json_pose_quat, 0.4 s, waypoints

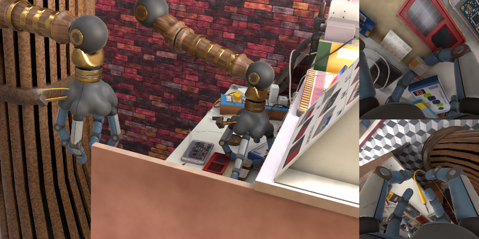R 215 -285 175, -1 0 -100, -18 98 0, 50, tips 0 -35 179, 35 0 178, 0 34 179, -34 0 179. L 513 133 18, 0 -2 -100, -100 -2 0, 40, tips 0 30 162, 146 0 158, 0 -30 163, -146 0 157. Base. Camera 768 -1167 739, -32 85 -41, 92 38 8
{"right": {"position": [0.215, -0.285, 0.175], "rotation": [0.003, 0.089, -0.996, -0.001], "gripper": 0.050, "thumb": [0.000, -0.035, 0.179], "index": [0.035, 0.000, 0.178], "middle": [0.000, 0.034, 0.179], "ring": [-0.034, 0.000, 0.179]}, "left": {"position": [0.513, 0.133, 0.018], "rotation": [0.007, 0.715, -0.699, 0.006], "gripper": 0.040, "thumb": [0.000, 0.030, 0.162], "index": [0.146, 0.000, 0.158], "middle": [0.000, -0.030, 0.163], "ring": [-0.146, 0.000, 0.157]}, "base": [0.000, 0.000, 0.000]}

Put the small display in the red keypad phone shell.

{"right": {"position": [0.215, -0.284, 0.175], "gripper": 0.049, "index": [0.034, 0.001, 0.179], "middle": [0.001, 0.034, 0.178]}, "left": {"position": [0.513, 0.133, 0.017], "gripper": 0.031, "thumb": [0.000, 0.025, 0.163], "middle": [0.000, -0.024, 0.163], "ring": [-0.145, 0.000, 0.158]}}
